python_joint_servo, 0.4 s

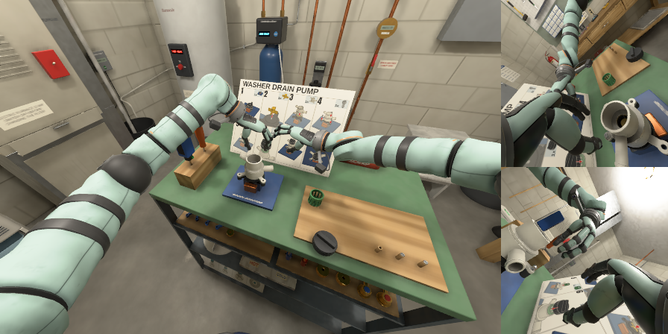R joints 101 45 -103 72 48 25 32, 683 -4 131, 43 54 -72, 26 69 67, 61, tips 13 5 105, 20 77 106, 5 79 106. L joints 83 36 -38 62 124 -97 -18, 627 79 146, 3 -7 -100, -11 99 -7, 40, tips 12 -13 104, 20 -66 106, 6 -66 105. Torso joints 193. Base. Head 10 32. Camera 183 15 477, 72 14 -68, 17 -99 -3
right.servo_j([1.756, 0.787, -1.793, 1.250, 0.844, 0.433, 0.558])
right.gripper.move(0.061)
right.move_thumb(0.013, 0.005, 0.105)
right.move_index(0.020, 0.077, 0.106)
right.move_middle(0.005, 0.079, 0.106)
left.servo_j([1.450, 0.633, -0.660, 1.074, 2.170, -1.702, -0.316])
left.gripper.move(0.040)
left.move_thumb(0.012, -0.013, 0.104)
left.move_index(0.020, -0.066, 0.106)
left.move_middle(0.006, -0.066, 0.105)
torso.move(0.193)
base.move(0.000, 0.000, 0.000)
head.move(0.170, 0.560)

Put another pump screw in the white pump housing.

right.servo_j([1.676, 1.126, -1.671, 1.707, 1.011, 0.072, 0.531])
right.gripper.move(0.029)
right.move_thumb(0.013, 0.021, 0.105)
right.move_index(0.020, 0.061, 0.106)
right.move_middle(0.005, 0.060, 0.106)
left.servo_j([1.314, 0.798, -0.607, 1.435, 1.976, -1.430, -0.040])
left.gripper.move(0.081)
left.move_thumb(0.013, 0.011, 0.103)
left.move_index(0.020, -0.089, 0.105)
left.move_middle(0.006, -0.090, 0.105)
